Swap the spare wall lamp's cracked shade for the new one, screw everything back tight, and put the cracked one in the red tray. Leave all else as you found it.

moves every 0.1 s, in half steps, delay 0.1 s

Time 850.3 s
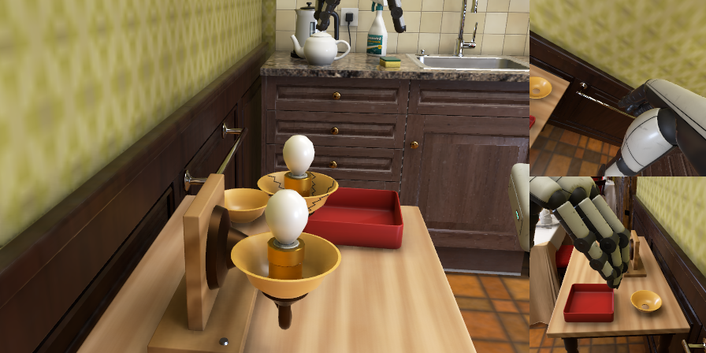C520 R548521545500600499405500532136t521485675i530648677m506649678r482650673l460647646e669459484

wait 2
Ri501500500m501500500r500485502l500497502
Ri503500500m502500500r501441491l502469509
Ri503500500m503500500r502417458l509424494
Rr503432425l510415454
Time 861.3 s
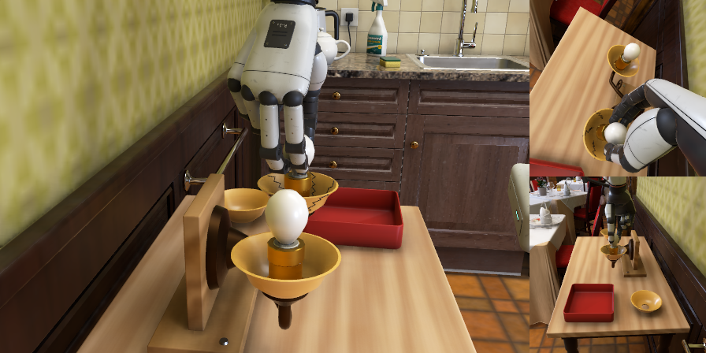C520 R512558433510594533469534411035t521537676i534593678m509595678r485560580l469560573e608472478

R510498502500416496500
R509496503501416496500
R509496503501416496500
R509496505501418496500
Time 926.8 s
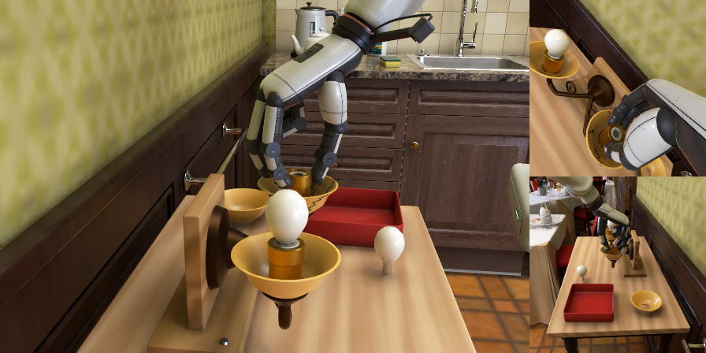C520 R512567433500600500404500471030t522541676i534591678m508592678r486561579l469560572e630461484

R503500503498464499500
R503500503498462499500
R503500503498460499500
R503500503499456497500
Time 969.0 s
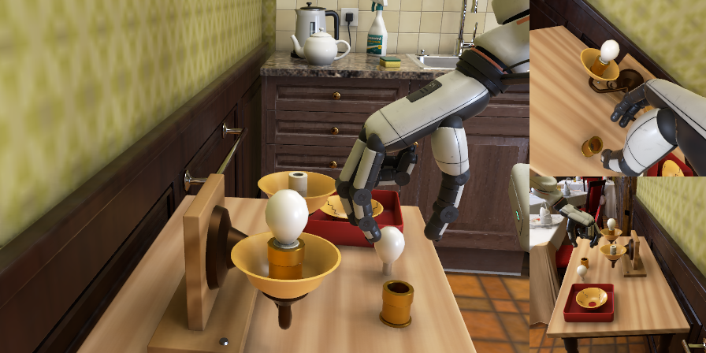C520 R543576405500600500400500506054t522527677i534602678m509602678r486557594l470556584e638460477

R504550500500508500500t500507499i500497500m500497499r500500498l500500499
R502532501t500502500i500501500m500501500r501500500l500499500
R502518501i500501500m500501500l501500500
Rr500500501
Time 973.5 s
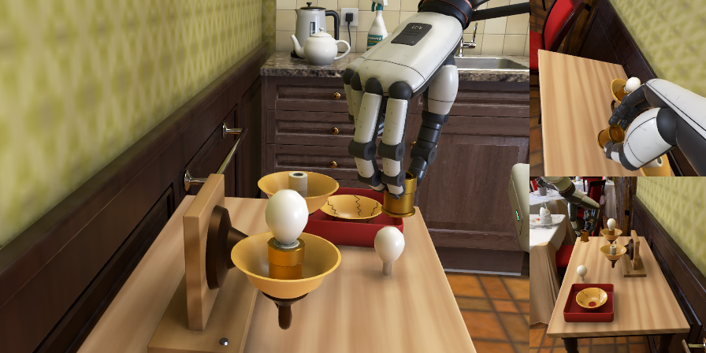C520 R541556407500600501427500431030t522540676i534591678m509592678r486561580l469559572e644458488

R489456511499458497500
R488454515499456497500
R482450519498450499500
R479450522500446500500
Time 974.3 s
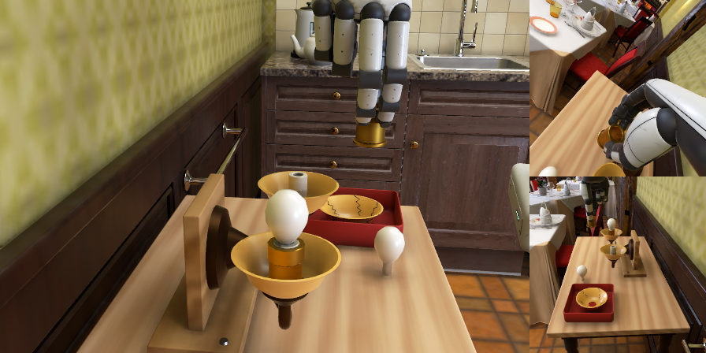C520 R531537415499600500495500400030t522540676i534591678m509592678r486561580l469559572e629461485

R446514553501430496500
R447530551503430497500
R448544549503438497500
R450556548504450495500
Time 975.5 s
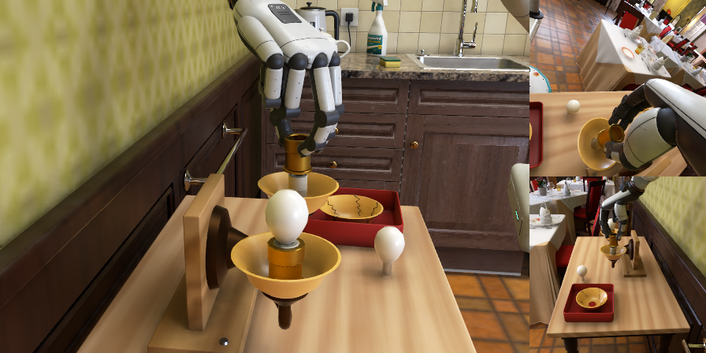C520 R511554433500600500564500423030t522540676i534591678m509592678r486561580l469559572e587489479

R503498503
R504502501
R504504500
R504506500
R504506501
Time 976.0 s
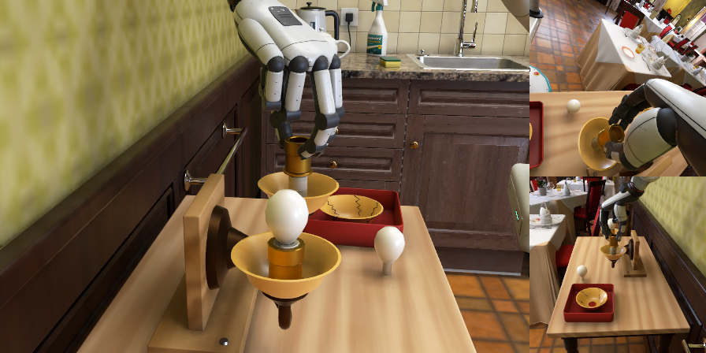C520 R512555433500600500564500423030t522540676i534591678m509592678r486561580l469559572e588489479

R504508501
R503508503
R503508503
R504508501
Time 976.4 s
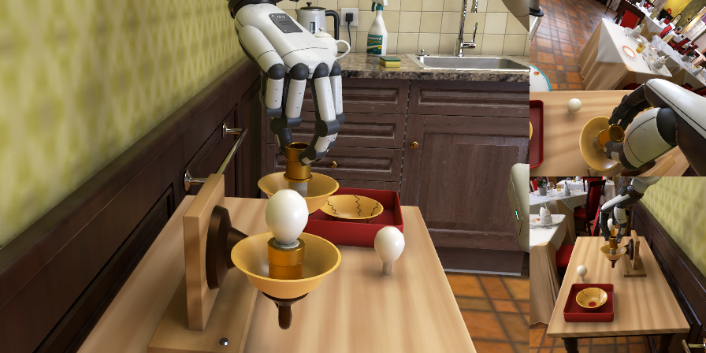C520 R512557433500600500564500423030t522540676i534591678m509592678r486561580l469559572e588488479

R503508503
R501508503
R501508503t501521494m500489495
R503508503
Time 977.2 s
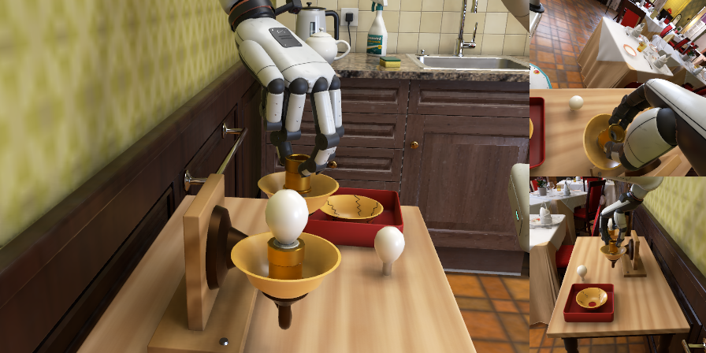C520 R512562433500600500564500423030t522540676i534591678m509592677r486561580l469559572e587489479

R504508501
R503508503
R501508503
R501508503
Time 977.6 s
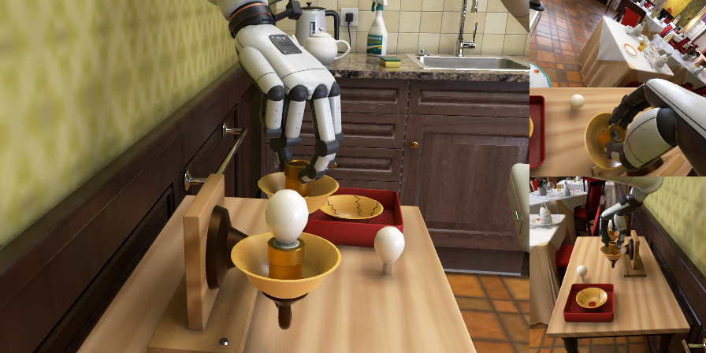C520 R512564433500600500564500423030t522540676i534591678m509592677r486561580l469559572e587489479

R504510501
R504508501
R504506501
R501504503
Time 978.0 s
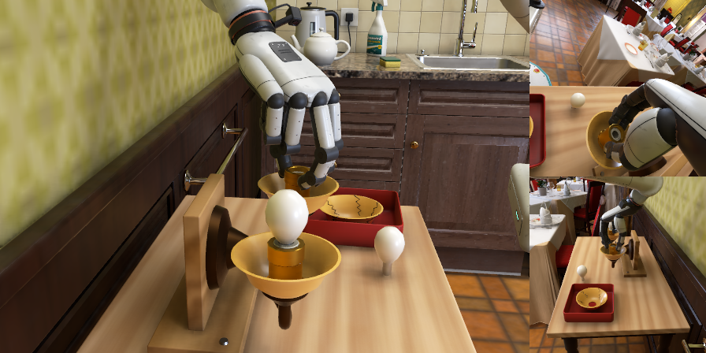C520 R512566433500600500564500423030t521540676i534591678m509592677r486561580l469559572e587489479

R503504503
R503504503
Rt503522494
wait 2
R503504503500522500500
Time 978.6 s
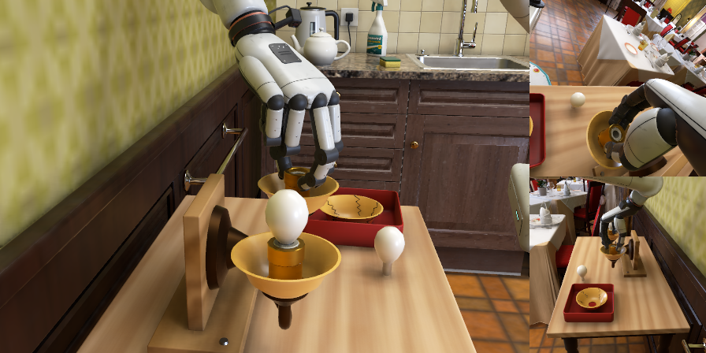C520 R512566433500600500564500423030t521540676i534590678m509592677r486561580l469559572e587489479

R504504501500546500500
R504504501499566502500
R504504501499582502500
R504504501499590502500
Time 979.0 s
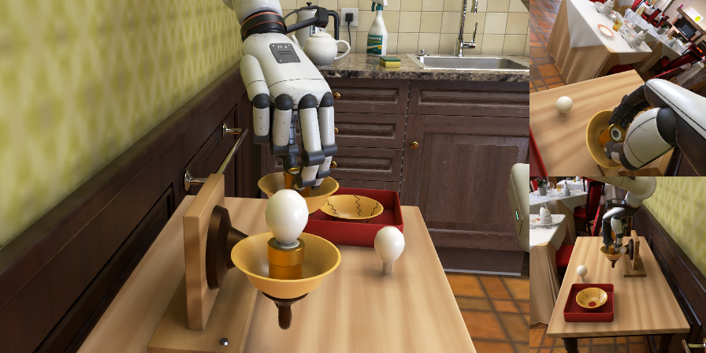C520 R512566433501600500530500405030t522540676i534590678m509592677r486561580l469559572e594481482

R504504501499590504500
R504504501500586504500
R504504501500584504500
R504504501499576504500
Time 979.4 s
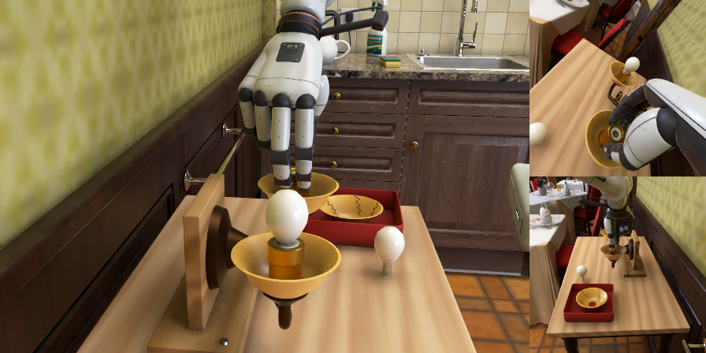C520 R512566433501600500465501406030t522540676i534590678m509592677r486561580l469559572e611468486

R504504501499566504500
R504504501501558503500
R504504501501552503500
R502504501501544503500
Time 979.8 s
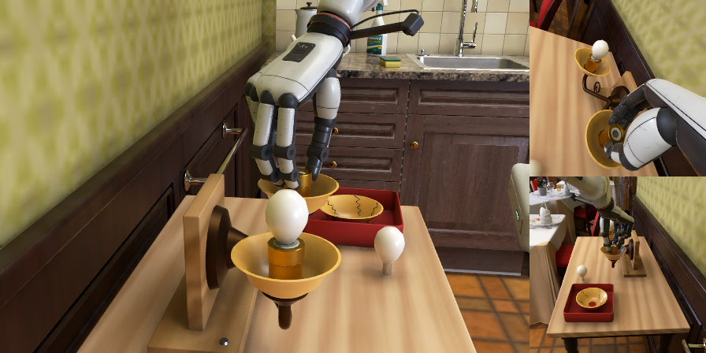C520 R512566433501600499425500433030t522540676i534590678m509592677r486561580l469559572e624463486

R502504501502540501500
R502504501502538501500
R502504501502536501500
R502504501502536501500
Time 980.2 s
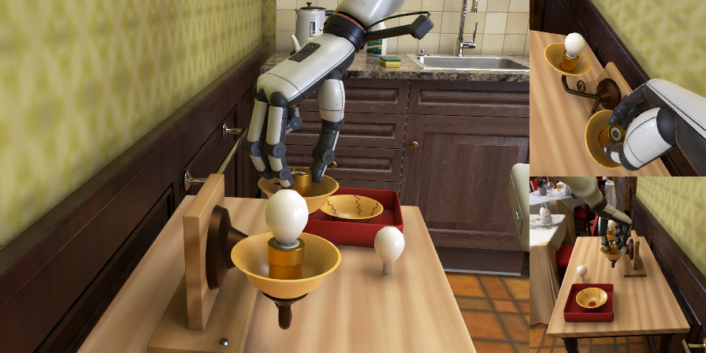C520 R512566433501600499408500462030t522540676i534590678m509592677r486561580l469559572e630461485

R504504501502538501500
R504504501502540501500
R502504501502542501500
R502504501502548501500
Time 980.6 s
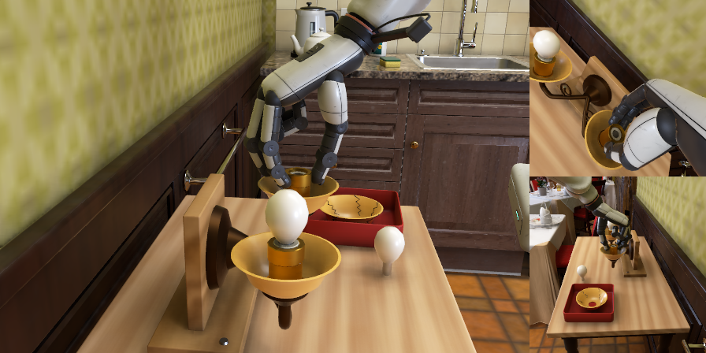C520 R512566433500600499401500486030t522540676i534590678m509592677r486561580l469559572e631461484

R502502501502558501500
R502502501500566500500
R502502501500578500500
R499502502502588501500
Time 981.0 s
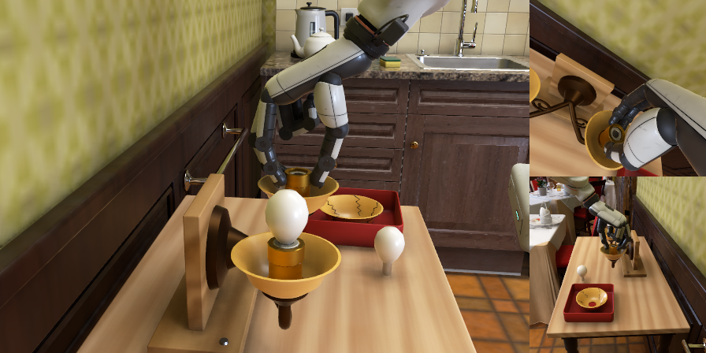C520 R512566433500600498405501531030t522540676i534591678m509592677r486561580l469559572e628462479

R499500502503592499500
R499500502503592499500t503522494i498489497m499490497
R499500504503592499500
R499500504501590498500
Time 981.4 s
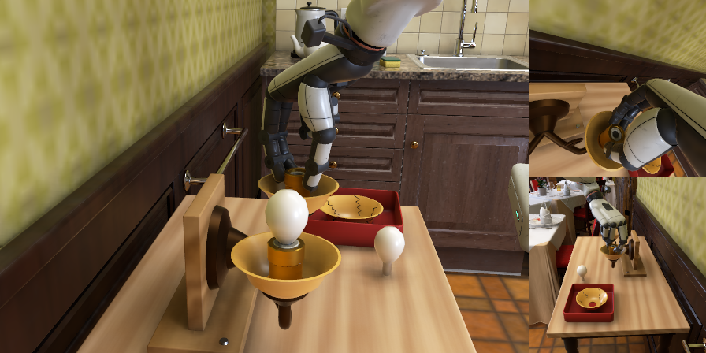C520 R512567433499600499446500584030t522540677i534590678m509591677r486561580l469559572e617470468

R499500504501588498500
R499500504501586498500
R501500503501580498500
R501500503500572500500
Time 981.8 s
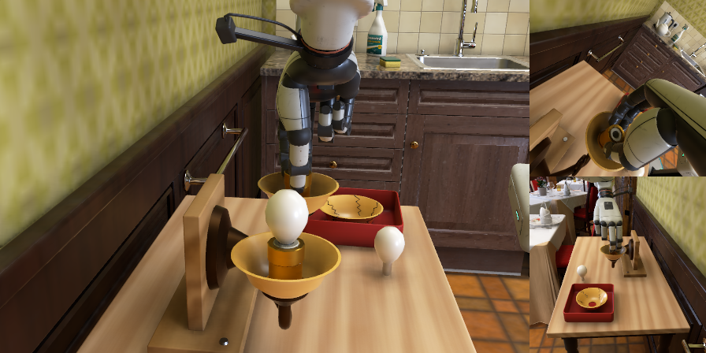C520 R512567433499600500508500600030t522539677i534590678m508591677r486561580l469559572e601484458

R501500503498560499500
R500500504498544499500
R501500503501524498500
R501500503
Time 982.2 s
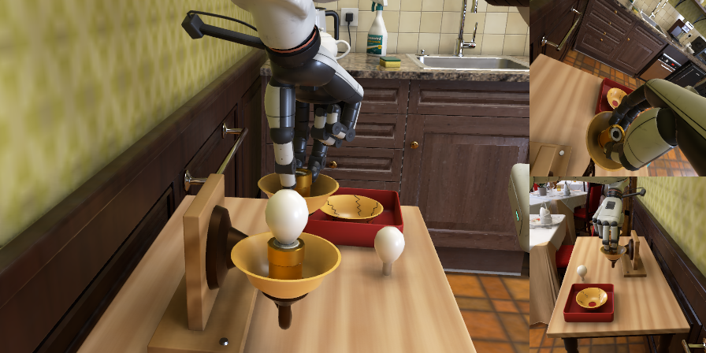C520 R512567433500600500546500589030t522539677i534590678m508591677r486561580l469559572e591496455

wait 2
Rt502516496i499493498m500494498
Rt500505499i500498499m500498499
Rt500499500i500501500m500501500
R501500503499496502500t500499500i500501500m500501500
R501500503499480502500t500499500i500502500m500502500
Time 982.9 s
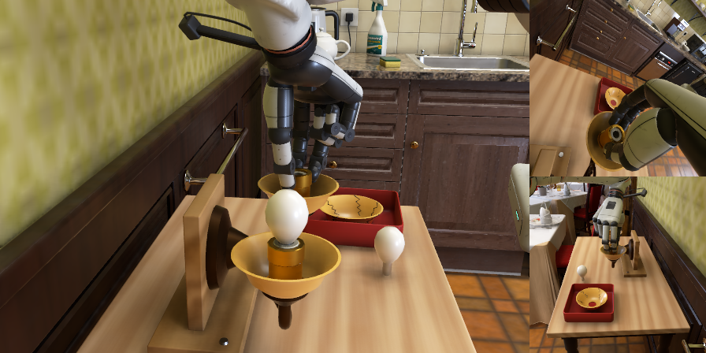C520 R512567433500600500547499588032t522538677i534591678m508592677r486561580l469559572e589499455

R502498501500464500500t500498500i500503500m500502500
R504496500500446500500t500496500i500506500m500505500r500499502l500499502
R504494500500432500500i500505500r500496505l500498505
R506494500499422502500t500499500m501503500r500497509l501496506
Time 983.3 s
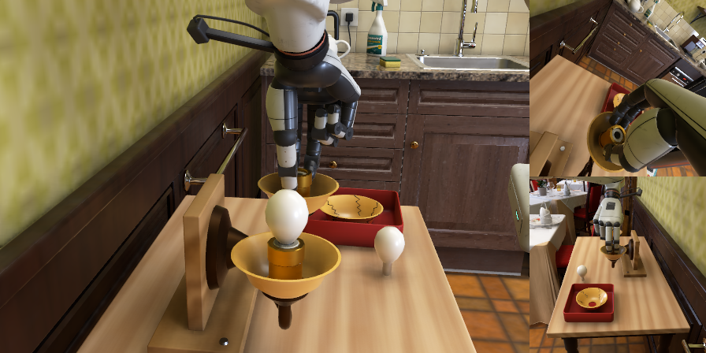C520 R511567433501600500523500597038t522535677i534595678m508596678r486561580l469559573e595491456

R504494500499416502500r500500506l501498507
R504494500499414502500t500501500r500500504
R504496500501410503500r500500503l500501504
R506496500501410503500r500500503l501500503
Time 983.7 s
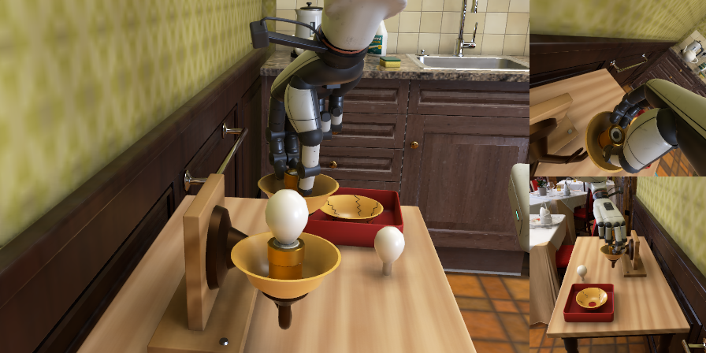C520 R511567433501600500455501589043t521534677i534598678m509598678r486558589l469556581e614472466

R506496500499410502500r500500503
R504496501499408502500r500500503l501499502
R504496501499410502500r500499502
R504496501499418502500
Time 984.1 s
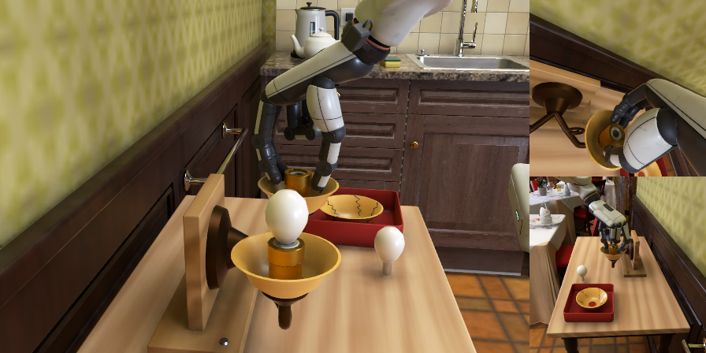C520 R512567433501600501412500548042t522534677i534598678m509598678r486558592l470556584e624465474

R503496503497432501500
R500498504497442501500
R500496504497450501500
R500496504497456501500
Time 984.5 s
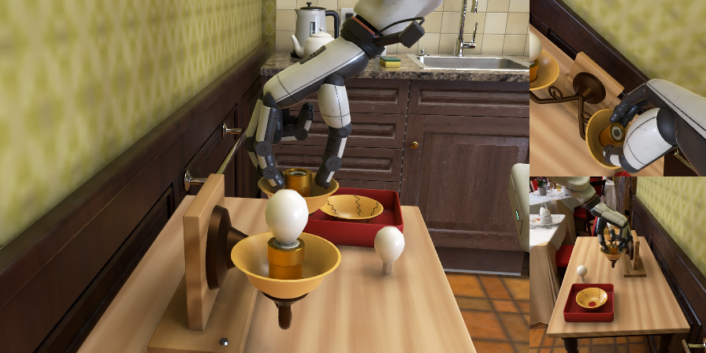C520 R512567433501600501400501496042t522534677i534598678m509599678r486557594l470555585e630461482

R500496504498460499500
R499498504500464500500
R499498504499464502500
R501498503498464499500
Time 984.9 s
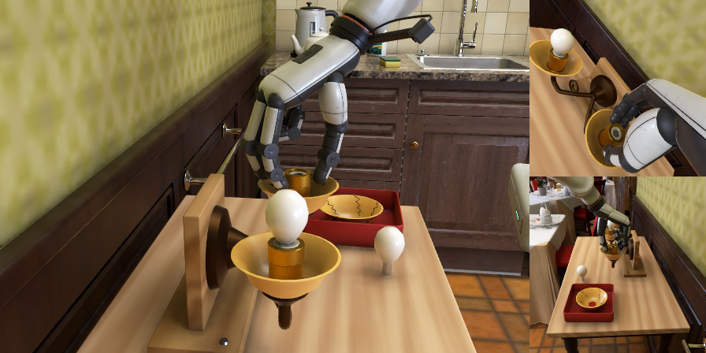C520 R512567433500600501406500466042t522534677i534598678m509599678r486557594l470555585e630461484

R501498503498464499500
R501498503498460499500
R502496501498456499500
R502496501498450499500
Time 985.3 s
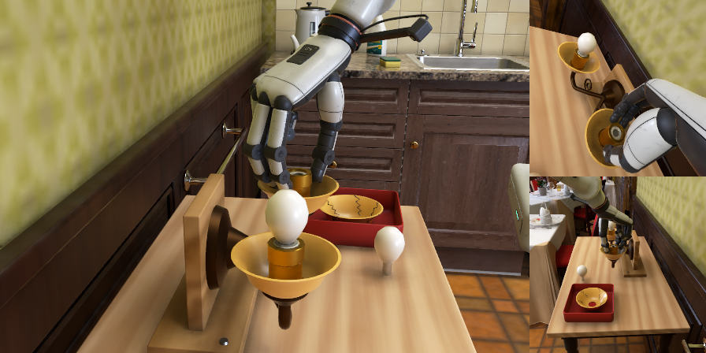C520 R512567433500600501419500441042t522534677i534598678m509599678r486557594l470555585e627462485

R502498501498446499500
R502498501499438497500
R501498503499430497500
R501498503499420497500
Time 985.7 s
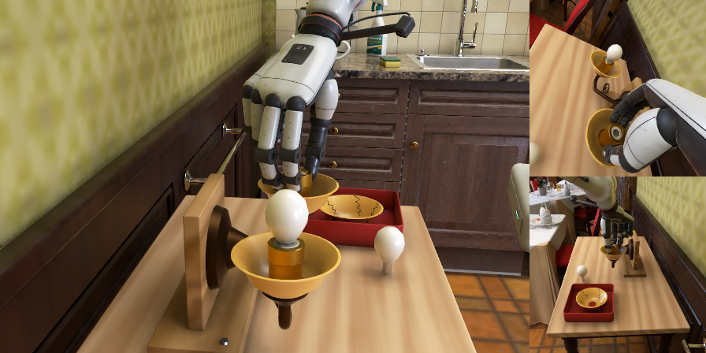C520 R512567433499600501449500414042t522534677i534598678m509599678r486557594l470555585e619465486

R501498503499416497500
R501498503499412497500
R501498503500412496500
R502498501500414496500
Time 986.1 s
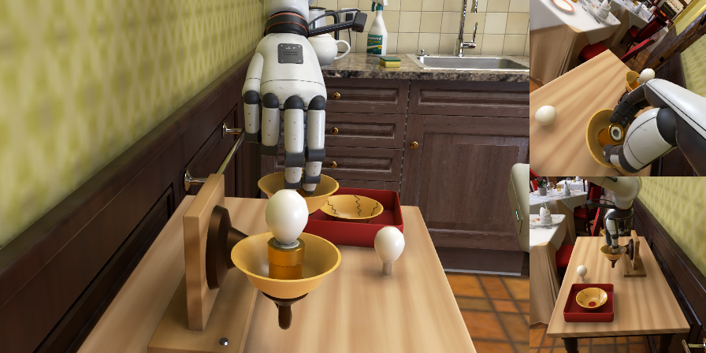C520 R512567433498600500518500402042t522534677i534598678m509599678r486557594l470555585e598477483

R502498501501426496500
R502498501501444496500
R502498501501470496500
R502498501501490496500
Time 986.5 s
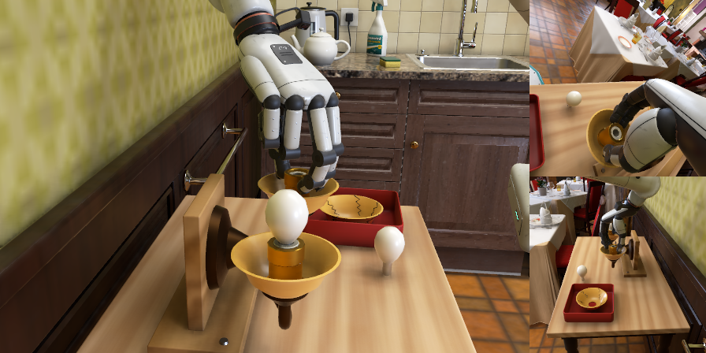C520 R511567433498600499563500422042t522534677i534598678m509599678r486557594l470555585e588488479

R504498501
hold
Rt500504500i500497500m500498500
Rt500506500i500495500m500495500
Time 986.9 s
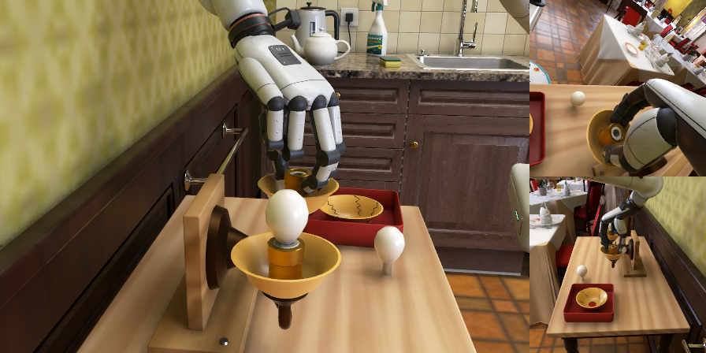C520 R512567433500600499564500423042t522534677i534598678m509598678r486557594l470555585e587489479

Rt500506500
Rt500505500i500495500m500495500
Rt500501500i499500500m500499500
R504498501500502500500t500509498i499496499m500496499r500500498l500501498
R502498501500506500500t501518495i498493498m499493497r500500496l501500496
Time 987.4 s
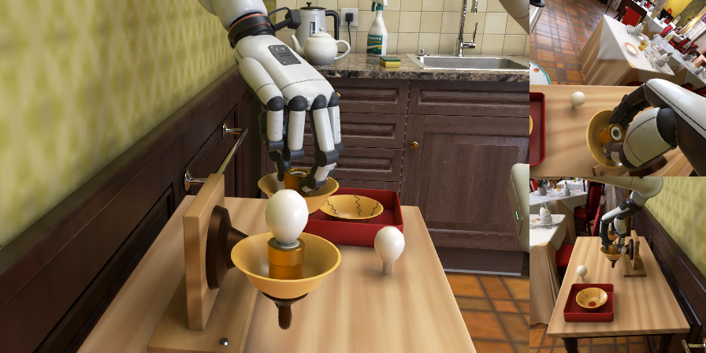C520 R512567433500600499564500423033t522539677i534593678m509594678r486557594l470555585e587489479

R502498501500524500500t502524493i499489497m499490496r500500496l501501496
R504498501500544500500t502522493r500500496l501501496
R504498500499566502500t502522494i498488497m500489497r500500496l501501496
R504498500499580502500r500501496
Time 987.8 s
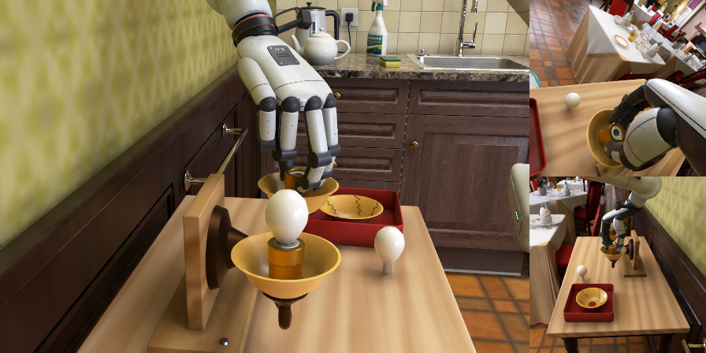C520 R512567433501600500549500413030t521542676i534592678m508594677r486557589l470556580e590485481

R504496500499588504500r500501496l500501497
R504498500499590504500t503523493r500501496l500501497
R504498500500586504500
R504498500500582504500i498490497m500491496r499501497l500501497
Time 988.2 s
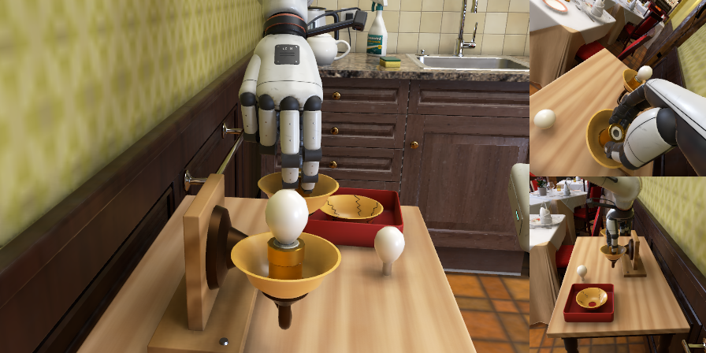C520 R512567433502600500488501401030t521541677i534591678m509592678r486558584l470558576e607471485

R502498501500574504500
R502498501500566504500r499502498l500501498
R502498501500556504500
R502498501500550504500
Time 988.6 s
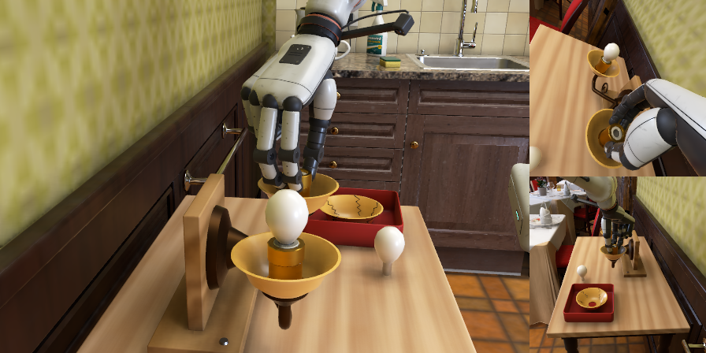C520 R512567433502600500436501423030t521541677i534592678m509592677r486559581l469559573e622464486

R502498501501544503500m500491497r500502499
R502498501501540503500
R502498501501538503500
R502498501502536501500
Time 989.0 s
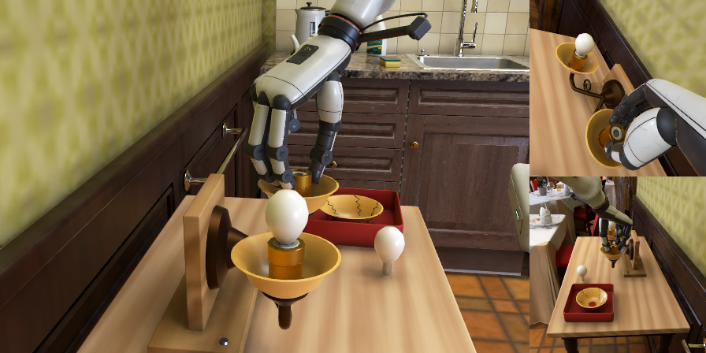C520 R512567433501600500414501450030t521541676i534592678m509593677r486561580l469559572e628462485

R502498501502534501500
R502498501502536501500
R502498501502538501500
R502498501502542501500
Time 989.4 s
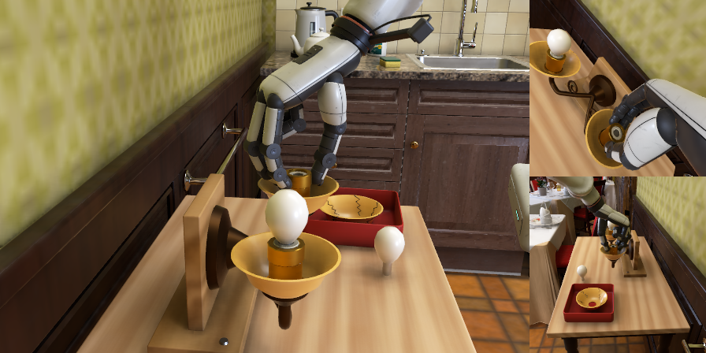C520 R512567433501600499403501475030t521541676i534592678m509593678r486561580l469559572e630461484

R502498501502548501500
R502498501504556501500
R502496501504564501500
R499496502502578501500
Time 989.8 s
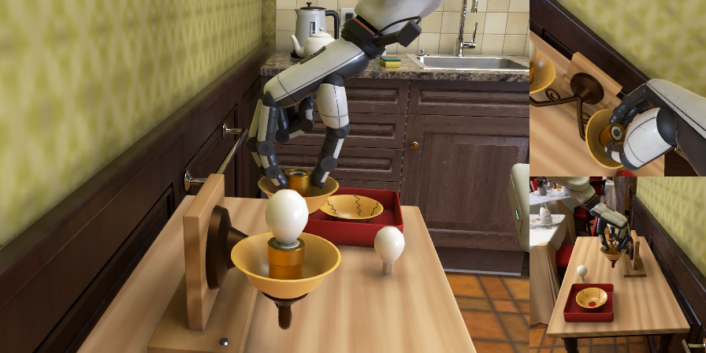C520 R512567433501600499401501511030t521541676i534592678m509593678r486561580l469559572e629462481

R499496502502588501500
R499496502503590499500
R499496504503590499500
R499496504503590499500
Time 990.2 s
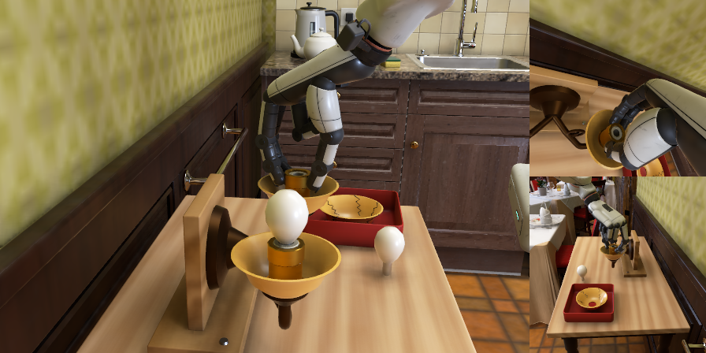C520 R512567433500600499426500567030t521541676i534592678m509593678r486561580l469559572e620467471

R500494504503590499500
R500494504501590498500
R500496504501586498500
R500496504501580498500
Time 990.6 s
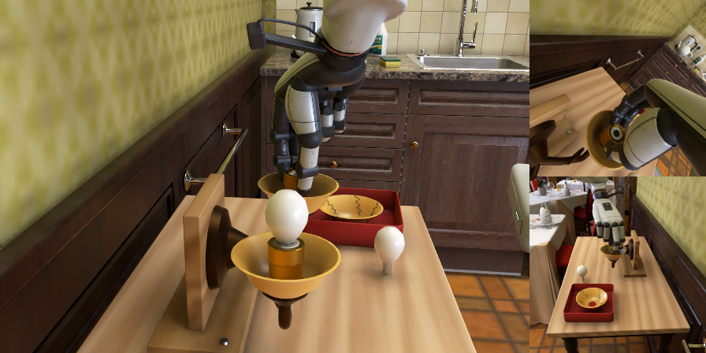C520 R512567433499600500493500600030t521541676i534592678m509593678r486561580l469559572e601484458

R501496503500574500500
R503496503498560499500
R503494503499544497500
R503496503499524497500
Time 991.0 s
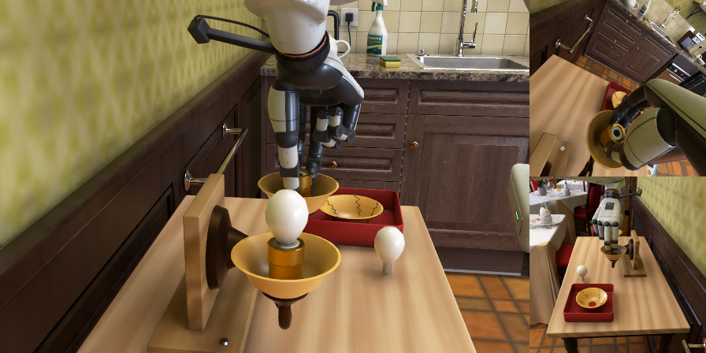C520 R512567433499600501538500593030t521541676i534592678m509593678r486561580l469559572e592495455

R503496503
hold
hold
Rt502516496i499492498m500493498
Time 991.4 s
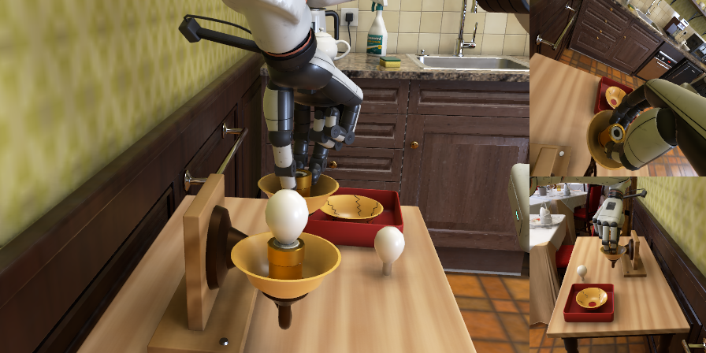C520 R512567433500600500547500588031t521540677i534592678m509593678r486561580l469559572e589499455

Rt501505499i500498499m500498499
R503494503500498500500t500499500i500501500m500501500
R503494503500494500500t500499500i500502500m500502500
R503496503500480500500t500499500i500502500m500502500
R504498501500464500500t500499500i500503500m500502500
R504496500500446500500t500497499i500504500m500503500r500499502l500499502
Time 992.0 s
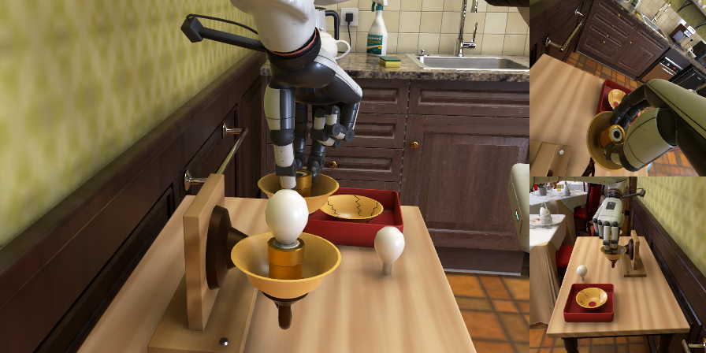C520 R511567433500600501534499594037t521537677i534595678m509596678r486561580l469559572e592494455

R506496500500430500500t500497499r500497505l500499504
R506496500500420500500r500495506l500499504
R504496500500416500500i500501500m500501500r500498508l501498507
R504496500499414502500t500500501l501499505
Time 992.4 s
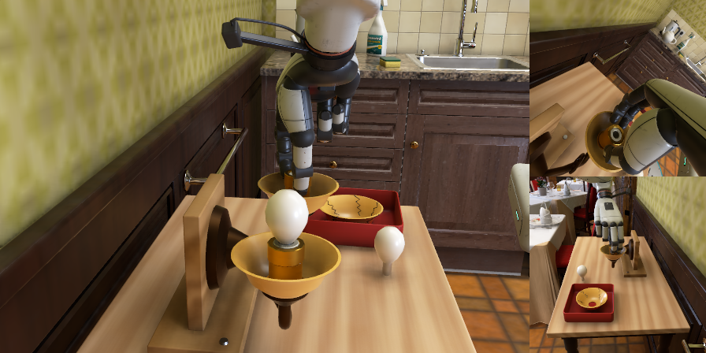C520 R512567433501600501486500599042t521534676i534598678m509598678r486557585l469558577e602483458

R504496500499410502500r500500506l500501504
R506496500499410502500r500500503l500500502
R504498500500410500500r500500503l500500502
R504498500500408500500
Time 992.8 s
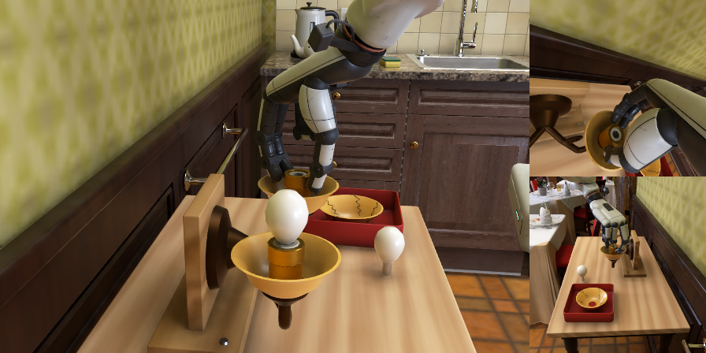C520 R512567433501600501427500569043t521534677i534598678m509598678r486557592l469557582e618469468

R506498502497408501500l501499501
R506498502497418501500l501499501
R503498503497430501500l501499501
R501498503497440501500
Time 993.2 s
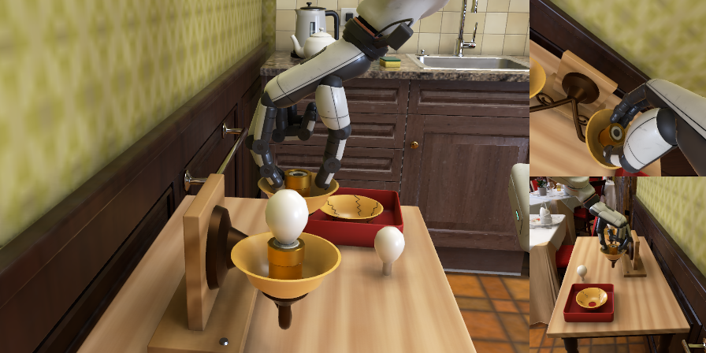C520 R512567432501600501400501505043t521534677i534598678m509598678r486557594l470556584e629462481

R500496504497450501500
R500496504497456501500
R500498504498460499500
R501498503498464499500
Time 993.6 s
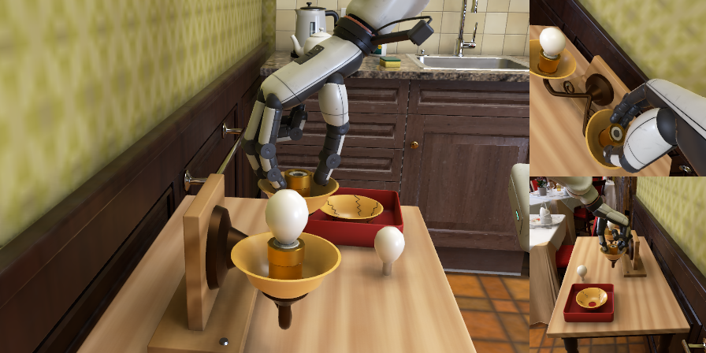C520 R512567433501600501404501471043t521534677i534598678m509598678r486557594l470556584e630461484

R501498503498466499500
R501498503498464499500
R501500503498462499500
R501498503498458499500
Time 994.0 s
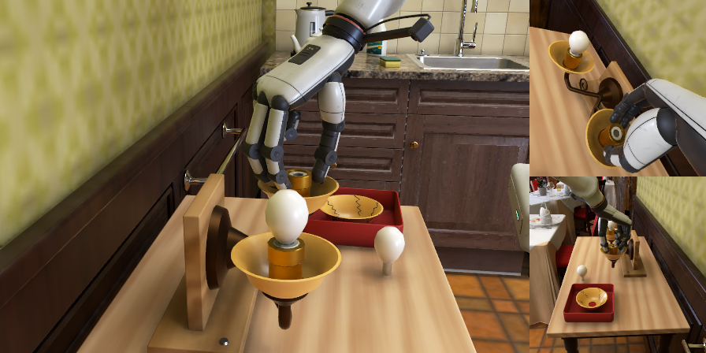C520 R512567433500600501415501447043t521534677i534598678m509598678r486557594l470556584e628462485

R502498501498456499500
R502498501498452499500
R502498501498446499500
R502498501498438499500
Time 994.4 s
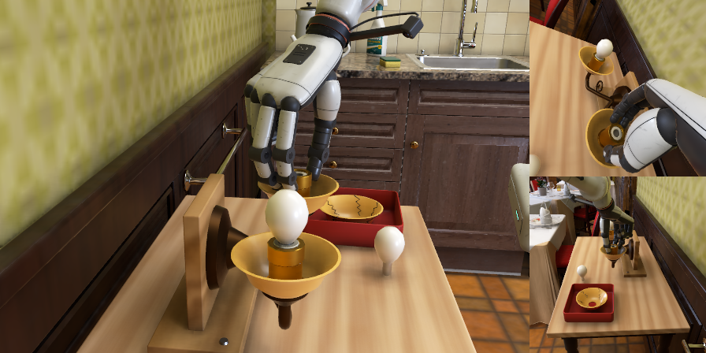C520 R512567433500600501440501420043t521534677i534598678m509598678r486557594l470556584e621464486

R501498503499428497500
R501498503499420497500
R501500503499414497500
R502498501500412496500
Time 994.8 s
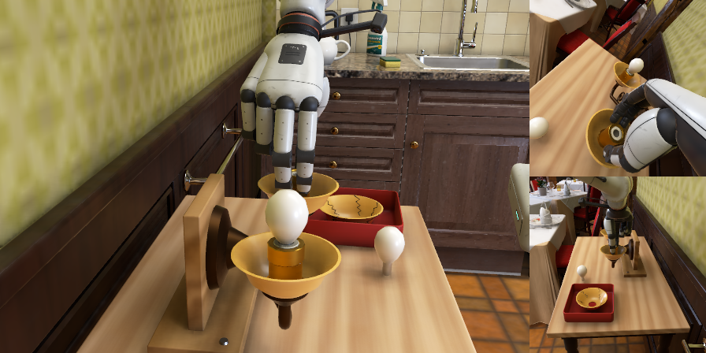C520 R512567433499600501486501401043t521534677i534598678m509598678r486557594l470556584e611469485

R500498500500412496500
R502500501500414496500
R501500503500428496500
R502498501500446496500
